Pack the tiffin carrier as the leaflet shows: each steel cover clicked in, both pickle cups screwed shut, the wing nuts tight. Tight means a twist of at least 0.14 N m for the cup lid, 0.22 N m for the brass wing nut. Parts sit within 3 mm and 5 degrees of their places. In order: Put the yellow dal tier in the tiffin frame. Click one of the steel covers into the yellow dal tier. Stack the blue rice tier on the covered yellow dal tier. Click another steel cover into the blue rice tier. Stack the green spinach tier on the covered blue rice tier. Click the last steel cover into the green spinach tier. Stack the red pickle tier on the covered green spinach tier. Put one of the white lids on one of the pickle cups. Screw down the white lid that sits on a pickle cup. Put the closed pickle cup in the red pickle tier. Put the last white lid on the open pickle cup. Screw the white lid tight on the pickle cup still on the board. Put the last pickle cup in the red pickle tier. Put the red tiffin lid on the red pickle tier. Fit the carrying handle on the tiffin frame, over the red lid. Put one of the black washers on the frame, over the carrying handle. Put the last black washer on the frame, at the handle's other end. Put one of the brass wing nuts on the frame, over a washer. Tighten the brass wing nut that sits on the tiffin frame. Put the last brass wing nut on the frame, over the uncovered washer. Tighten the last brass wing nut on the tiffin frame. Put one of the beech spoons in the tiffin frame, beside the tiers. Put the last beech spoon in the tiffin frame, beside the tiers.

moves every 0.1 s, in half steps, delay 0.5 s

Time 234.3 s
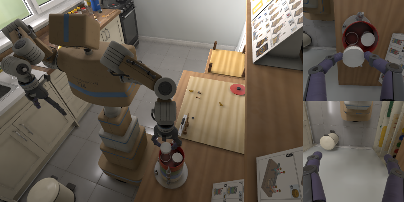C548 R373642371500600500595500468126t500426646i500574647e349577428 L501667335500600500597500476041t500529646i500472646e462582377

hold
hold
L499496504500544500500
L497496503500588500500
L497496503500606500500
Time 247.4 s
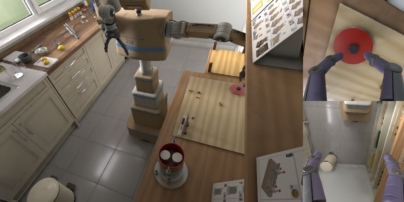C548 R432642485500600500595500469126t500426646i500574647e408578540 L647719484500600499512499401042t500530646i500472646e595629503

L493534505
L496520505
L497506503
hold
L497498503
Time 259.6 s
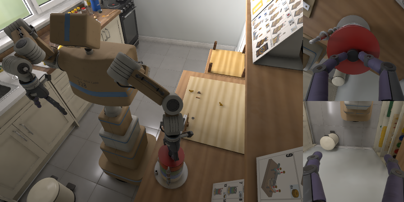C548 R373642372500600500595500468126t500426646i500574647e350578428 L508684336500600499530499404020t500517645i500481646e467589370

L497500503
L499502502
hold
L499500504
L499502504501500498500
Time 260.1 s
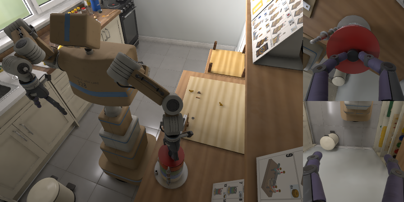C548 R373642372500600500595500468126t500426646i500574647e350578429 L507684336500600500530500404020t500518645i500481646e467589370

L499502504503500500500
L499504504
L499502504
hold
L499502504500502500500
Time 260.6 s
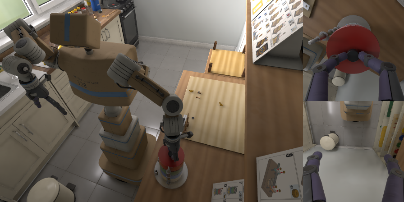C548 R373642372500600500595500468126t500426646i500574647e350578429 L507685336500600500529500404020t500518645i500481646e467589369

L499500504
L499498504
L497496503500500500500
L500496503
L497496503
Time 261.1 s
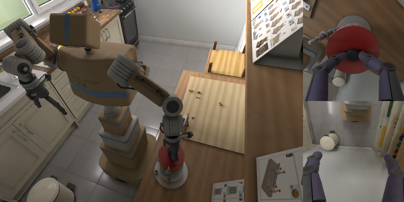C548 R373642372500600500595500468126t500426646i500574647e350578428 L507685336500600500529500404020t500518645i500481646e467590369

L495494503
L495496503
L496498505
L497500503
L497502503
hold
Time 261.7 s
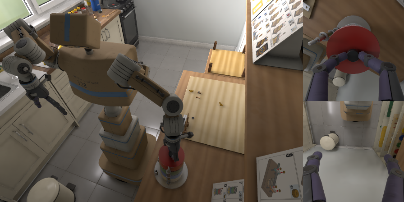C548 R373642372500600500595500468126t500426646i500574647e350578429 L508685336500600500529500404020t500518645i500481646e467590369

hold
L497498503
L499496507
L501498506
L500496503
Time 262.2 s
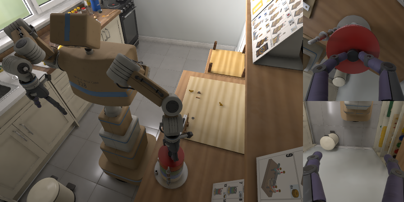C548 R373642372500600500595500468126t500426646i500574647e350578429 L507685336500600500529500404020t500518645i500481646e467590369

L500494503
L502496504
L502500504
hold
L499502504
L497502503
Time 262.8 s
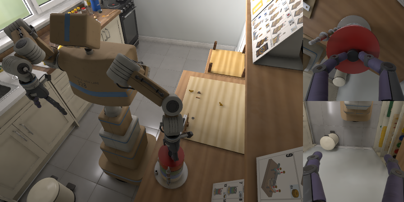C548 R373642372500600500595500468126t500426646i500574647e350578429 L507685336500600500529500404020t500518645i500481646e467590369

L499498502
L498496499
hold
L497496500
L496494499
L496496502
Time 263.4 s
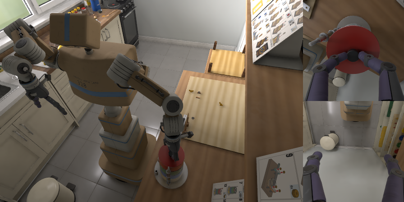C548 R373642372500600500595500468126t500426646i500574647e350578429 L508685336500600500529500404020t500518645i500481646e467590369

L497500503
hold
L497502503
hold
L497498503
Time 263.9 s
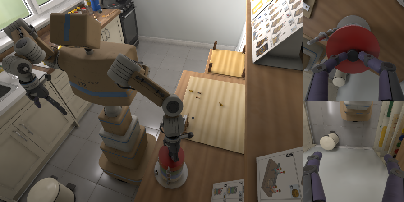C548 R373642372500600500595500468126t500426646i500574647e350578429 L508685335500600500529500404020t500518645i500481646e467590369

hold
L495498503
L493494505
L493494505
L495496506
L495494506
L496494505
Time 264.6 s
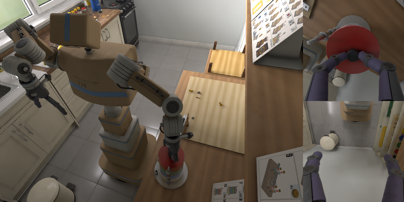C548 R373642372500600500595500468126t500426646i500574647e350578428 L508685335500600500529500404020t500518645i500481646e467590369

L497496503
L499500504
hold
L497502503
hold
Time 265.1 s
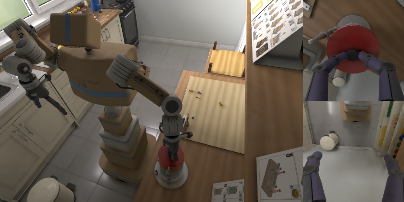C548 R373642372500600500595500468126t500426646i500574647e350578429 L507684336500600500529500404021t500518646i500481646e466589369

L496502505
hold
L496498507
L498498506
hold
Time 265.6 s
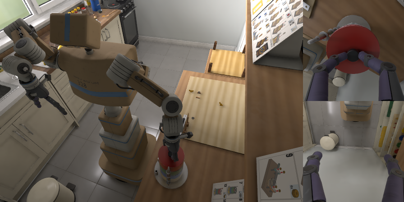C548 R373642372500600500595500468126t500426646i500574647e350578429 L507685336500600500529500404020t500518645i500481646e466590369

L499500504
hold
L499502504
hold
L501500508
L502498510
hold
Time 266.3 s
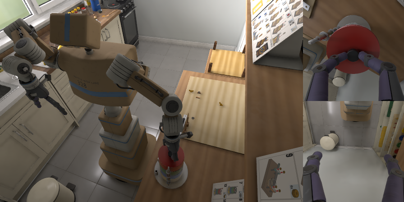C548 R373642372500600500595500468126t500426646i500574647e350578429 L507685336500600500529500404020t500518646i500481646e466590369

L502494504
L502496504
L502496504
L500494503
hold
L500498503
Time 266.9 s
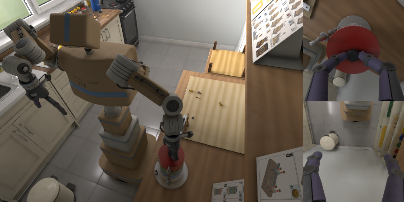C548 R373642372500600500595500468126t500426646i500574647e350578429 L508685336500600500528500404020t500518645i500481646e467590369

L499500502
L499502502
hold
L497502503
L499500502
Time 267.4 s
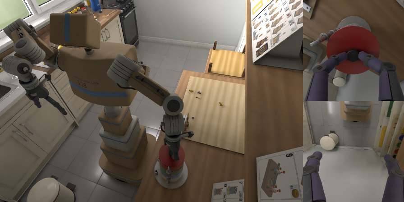C548 R373642372500600500595500468126t500426646i500574647e350578429 L508684336500600500529500404020t500518646i500481646e467590369

L498498499
L497498497
L497496500
L497494500
L497496497
hold
L497500503
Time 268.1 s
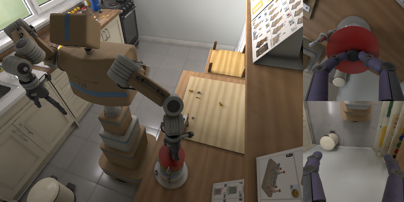C548 R373642372500600500595500468126t500426646i500574647e350578428 L508685336500600500529500404020t500518645i500481646e467590369

hold
L499502502
L499502504
L499498504
L496498502
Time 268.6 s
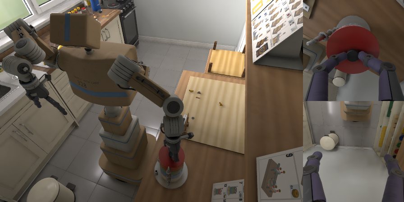C548 R373642372500600500595500468126t500426646i500574647e350578428 L508685335500600500529500404020t500517645i500480646e467590369

hold
L495494503
hold
L497498503
L500500503
L500500503
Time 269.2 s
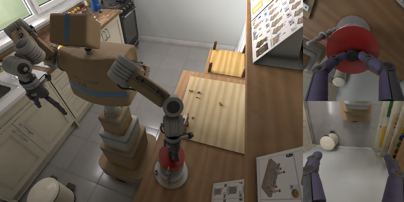C548 R373642372500600500595500468126t500426646i500574647e350578428 L508685335500600500529500404020t500517645i500480646e467590369

L499502502
L497502503
L497500503
L496498502
L493498502
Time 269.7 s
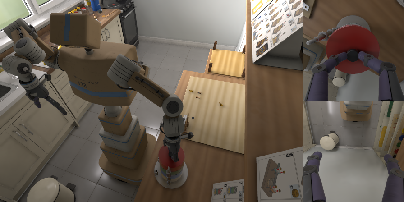C548 R373642372500600500595500468126t500426646i500574647e350578428 L508685335500600500529500404020t500517645i500480646e467590369

L492496504
L492494504
L497496503
L499498504
L497500503
L497500503
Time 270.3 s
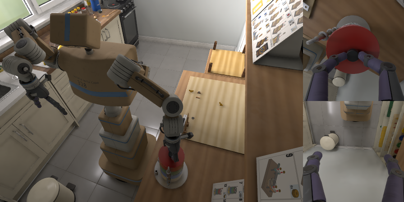C548 R373642372500600500595500468126t500426646i500574647e350578428 L508685335500600500529500404020t500517645i500480646e467590369

L499502504
L497502503
hold
L499502504
hold
hold
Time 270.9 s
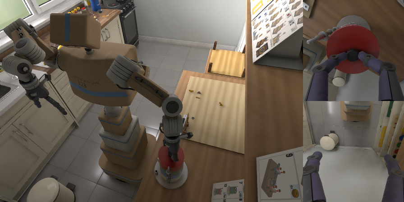C548 R373642372500600500595500468126t500426646i500574647e350578429 L507685335500600500529500404020t500517645i500480646e466590369

L496500505
L495498506
L494498508
L494496508
L495494506
L496496505
L499500504
hold
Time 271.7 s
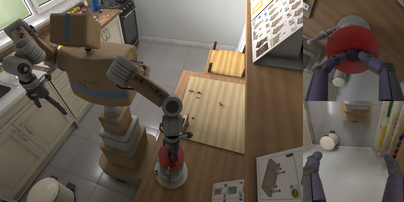C548 R373642372500600500595500468126t500426646i500574647e350578428 L507685336500600500529500404020t500517645i500480646e466590369

L496502505
hold
hold
L495500506
L496498507
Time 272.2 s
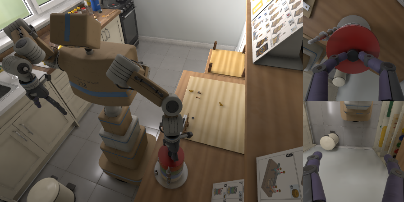C548 R373642372500600500595500468126t500426646i500574647e350578429 L507685336500600500529500404020t500518646i500481646e466590369

L498498506
L499500504
hold
L499502504
hold
L499500507
L500498510
hold
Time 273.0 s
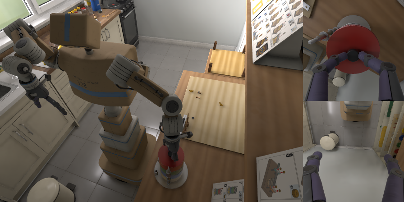C548 R373642372500600500595500468126t500426646i500574647e350578429 L507685336500600500529500404020t500518646i500481646e466590369

L501496508
L501496506
L500498503
L499498502
L497500503
hold
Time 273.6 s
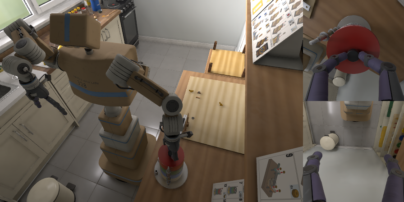C548 R373642372500600500595500468126t500426646i500574647e350578429 L507685337500600500529500404020t500518646i500481646e466590369

L500502503
L500500503
L500498503
L502498504
L503496503
L504494501
L502496501
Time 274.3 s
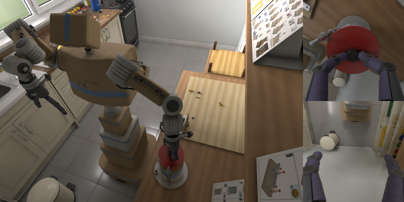C548 R373642372500600500595500468126t500426646i500574647e350578429 L508685337500600500529500404020t500518645i500481646e466590369

L497498503
L497500503
hold
L497500503
hold
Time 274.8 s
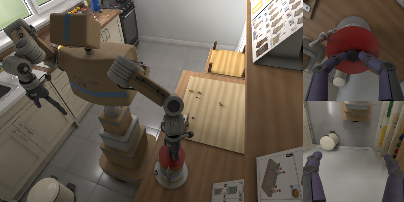C548 R373642372500600500595500468126t500426646i500574647e350578429 L508685336500600500529500404020t500518645i500481646e467590369

hold
L497496503
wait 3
Lt500489496i500516495
Lt500496499i500506499
Lt500501500i500499500
L500498503t500503500i500497500
Lt500505500i500495500
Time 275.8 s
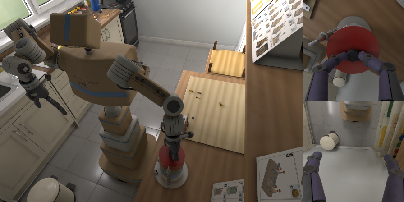C548 R373642372500600500595500468126t500426646i500574647e350578429 L508685336500600500529500404020t500518645i500481646e467590369

Lt500510500i500492500
Lt500511500i500491500
Lt500510500i500491500
L497494503t500506500i500493500
L496474505i500497500
L498452506t500494499i500509499
L499442504t500487497i500519496
L497448503t500499500i500502500
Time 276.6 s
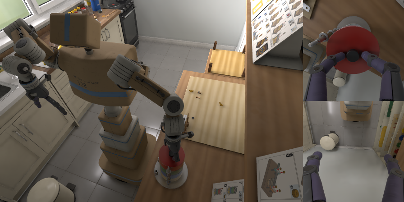C548 R373642372500600500595500468126t500426646i500574647e350578429 L508685336500600500529500404037t500527646i500473646e467590369

L497466503t500494500i500507499
Lt500505502i500492502
Lt500502501
hold
L499496507500498500500t500496500i500503501
